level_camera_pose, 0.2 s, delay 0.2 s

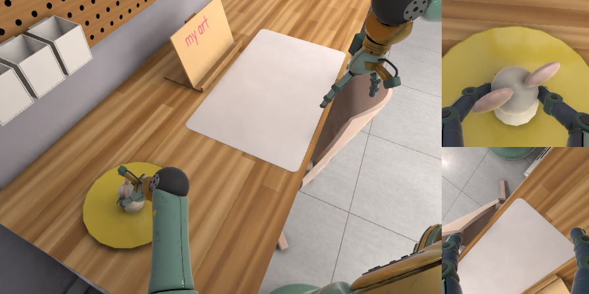R 235 340 376, 0 100 0, -95 0 -31, 83, tips 0 -50 96, 0 49 97. L -183 567 309, -64 70 31, 45 1 90, 32, tips 0 21 96, 0 -22 97. Camera 627, 3 79 61, 100 -3 0
R559585344500600500405500469083t500500500i500500500 L454642327436570531545501590032t500500500i500500500

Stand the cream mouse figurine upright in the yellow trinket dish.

L457642326436571531545501590059t500514500i500487500
